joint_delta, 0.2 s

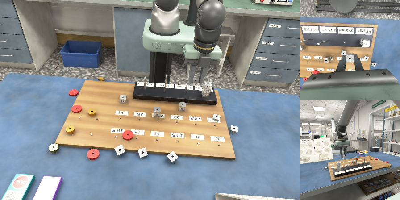R joints -12 30 1 102 -2 50 8, 540 112 135, -1 -2 -100, -12 99 -1, 24. Torso joints 504. Base. Camera 1186 -27 579, -76 -2 -65, -6 100 5

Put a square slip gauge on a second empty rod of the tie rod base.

R497447485559505497542476
